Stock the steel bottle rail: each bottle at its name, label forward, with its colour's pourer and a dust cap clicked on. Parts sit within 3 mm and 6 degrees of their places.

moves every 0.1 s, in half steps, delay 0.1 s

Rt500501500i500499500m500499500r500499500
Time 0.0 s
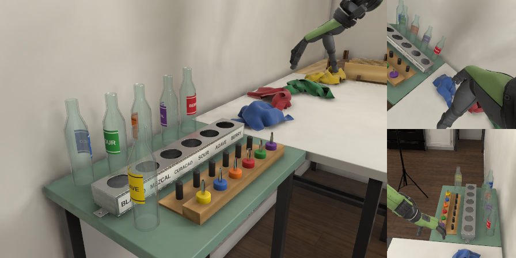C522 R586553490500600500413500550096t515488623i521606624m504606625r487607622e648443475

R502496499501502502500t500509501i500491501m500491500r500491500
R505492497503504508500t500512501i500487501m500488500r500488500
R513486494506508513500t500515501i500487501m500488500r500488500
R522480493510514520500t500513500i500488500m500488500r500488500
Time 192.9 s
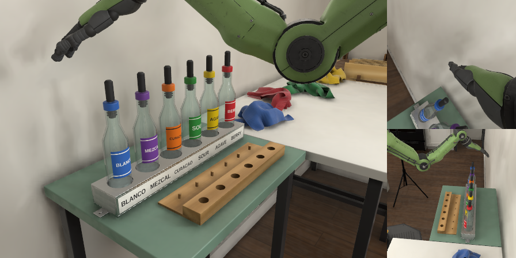C522 R458533400500600500403500523019t559598580i521627613m504635616r483633608e542523381

Rt470457501i498436506m503425454r506417459
Rt472464493i501465498m502468456r505455447
Rt482478494i500489498
Rt490490497i500496499m500499494
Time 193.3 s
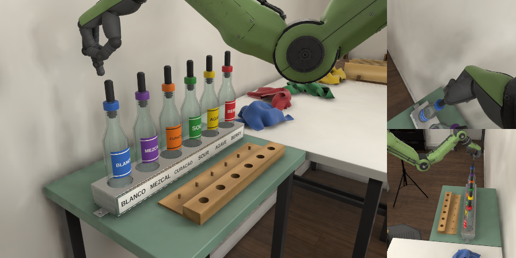C522 R458533400500600500403500523000t529550585i517552626m506544578r490541572e542523381

Rt497498498i500497499
R500500500499502503500t498498498i500497499
R503500501500504507500i500498499
R504502502499510517500
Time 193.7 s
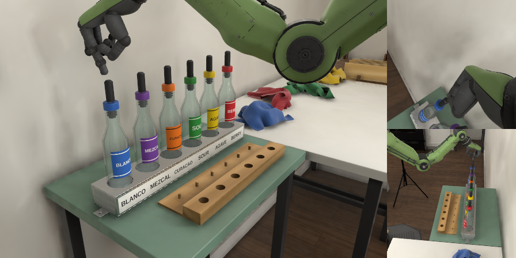C522 R458533400499600500403499524000t522544581i517548625m506543575r490541567e543524381

R508502505498514527500
R509502504499514529500i500502501
R507500503501510523500i500502501
R503500501500504514500
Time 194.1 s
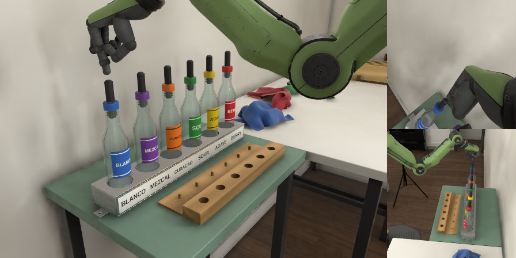C522 R459533401481598499407482532000t521543581i518546624m506543575r490541567e551531379

hold
hold
R500500500500500500500
hold
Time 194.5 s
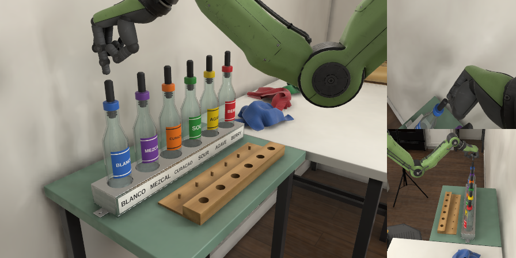C522 R459533401476597500408478533000t521544581i518547624m506543575r490541567e552532379

hold
R500510500
R500520500
R501522502
R501518502
R502520499
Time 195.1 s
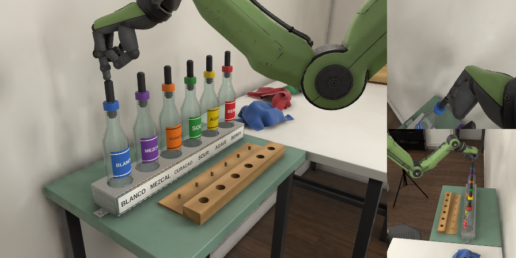C522 R459536401476597500408478533000t521544581i518547624m506543575r490541567e553533379

R502526499
R502532499i499500500
R503538501
hold
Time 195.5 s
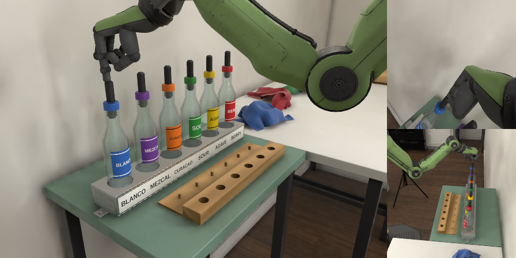C522 R459537401474597501409476533000t521544581i517549625m506543575r490541567e554534378

hold
hold
R499524503i500498499
R499512503i500497499
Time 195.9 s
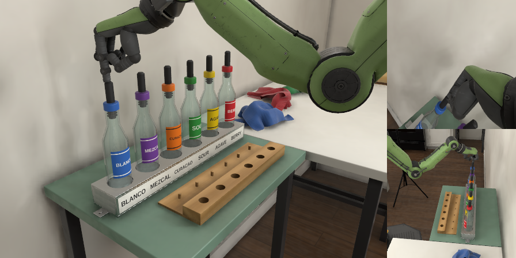C522 R459537401474597501409475533000t521544581i517550625m506543575r490541567e554534379

R498502501
R498490501i500498499
R500480500i500498499
R504472502
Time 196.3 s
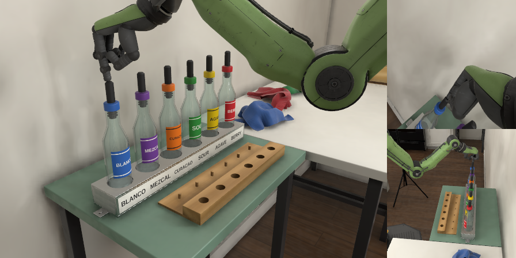C522 R459535401477597500408478533000t521544581i517546624m506543575r490541567e553532379

R513470513500504500500
R522472527500510500500
R536482546500516500500
R549494559500520500500
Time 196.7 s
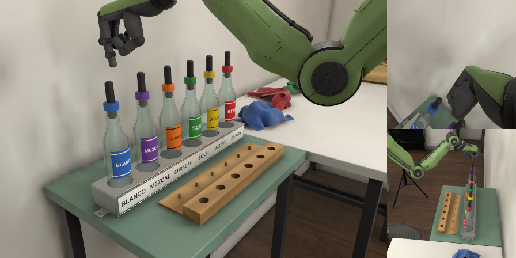C522 R463529407476597501411478539000t521544581i518546624m506543575r490541567e553532383

R548504557500520500500
R539508547500518500500
R524514530500512500500
R511522514
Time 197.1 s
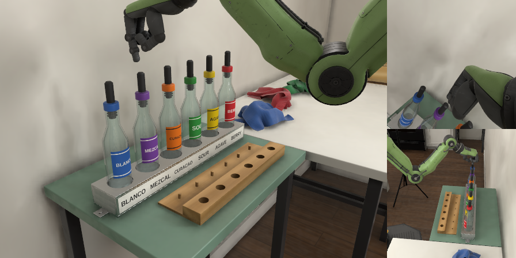C522 R471531417476597504416478550000t521544581i518546624m506543575r490541567e560534390

R502524503
R501524502
R502524499
R502524499
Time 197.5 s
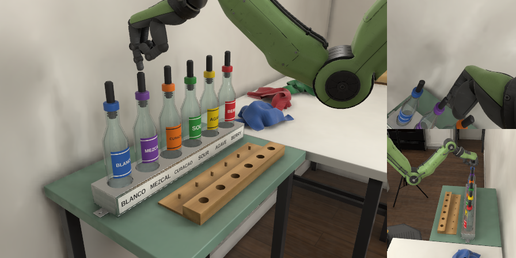C522 R472536417476597504417477550000t521544581i518546624m506543575r490541567e563536390

R502528499
R502536499
R501544502
R501550502498500494500i500500501
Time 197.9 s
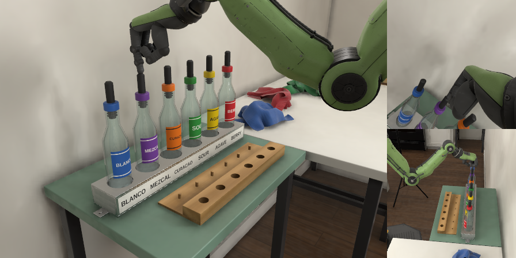C522 R472536417473596505417474550000t521544581i517546624m506543575r490541567e564537390

R501552502
hold
Ri500502501
hold
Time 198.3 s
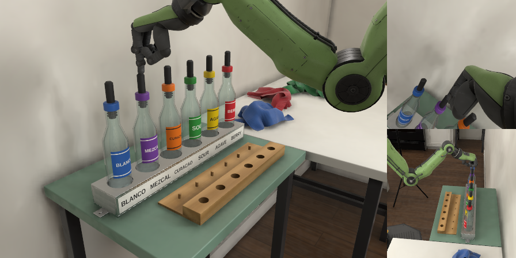C522 R472536417473596506417474550000t521544581i517547624m506543575r490541567e565537390

R498548504
R498536504
R496522505
R494508506
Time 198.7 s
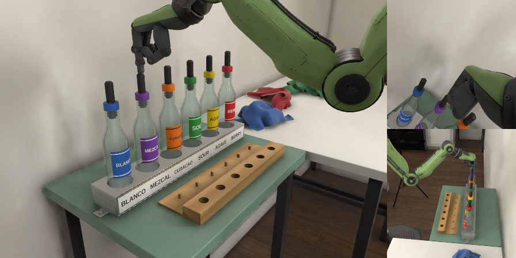C522 R472536417474597505417475550000t521544581i517548625m506543575r490541567e564537390

R495494503
R498484501
R502474503499502498500i499501500
R512470511500506500500i500499500
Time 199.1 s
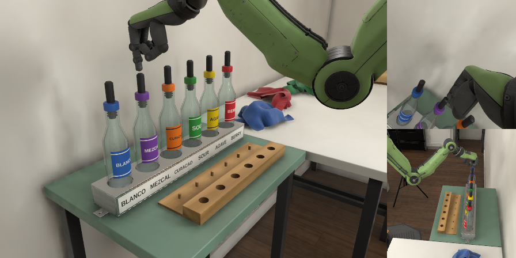C522 R472533418477597504417478551000t521544581i517549625m506543575r490541567e562535391

R522470524500510500500
R537482543500518500500
R546494558500522500500
R547504556500522500500
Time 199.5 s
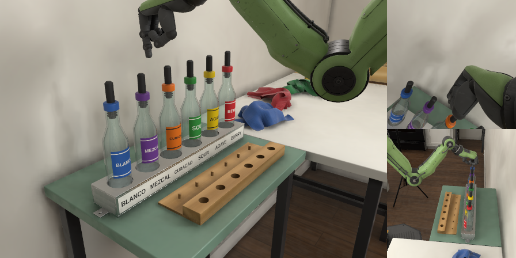C522 R479529426478597507423478560000t521544581i517548625m506543575r490541567e565534398

R539508544500518500500
R523514526500510500500
R510522512
R503524505
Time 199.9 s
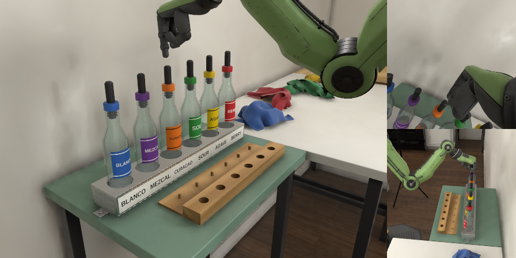C522 R484532432478597509429478566000t521544581i517548625m506543575r490541567e571535402

R501524502
R501522502
R500522500
R502522499
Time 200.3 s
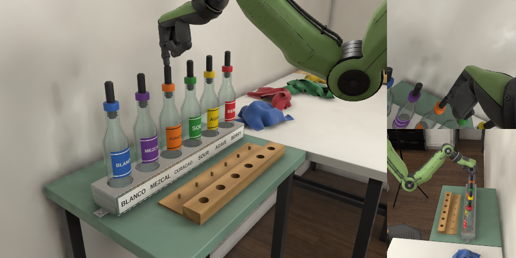C522 R484536433477597509429477566000t521544581i517548625m506543575r490541567e573536402

R502528499499498498500
R503536501
R501540502
R501540502i500497499
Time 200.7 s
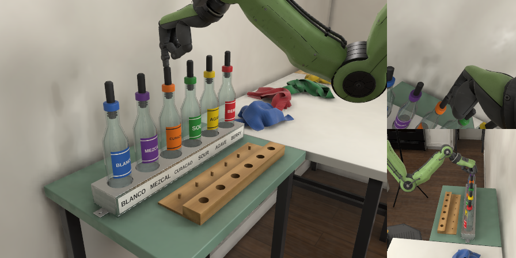C522 R484537432475596510428475565000t521544581i517550625m506543575r490541567e575537402

R501540502
hold
Ri501495498
R500538504
R500528504
